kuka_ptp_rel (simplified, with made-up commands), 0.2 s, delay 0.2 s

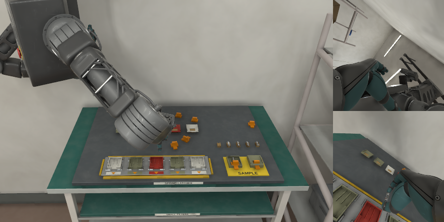R joints 27 71 -77 117 57 -22 -13, 329 -219 92, 0 1 -100, 49 87 1, 17, tips 15 24 124, 15 69 125, 6 43 72, -10 40 64. L joints -54 13 -7 138 155 -81 13, 146 147 518, -40 -20 90, -79 57 -22, 96, tips 15 12 123, 21 -106 124, 4 -106 125, -13 -107 122. Torso joints 567. Base. Camera -119 -1053 873, 42 73 -54, 87 -50 0

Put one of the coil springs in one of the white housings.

R: PTP_REL {A1 -8.92, A2 1.25, A3 3.74, A4 4.24, A5 -14.24, A6 -0.28, A7 10.58}
R: GRIP(14.4)
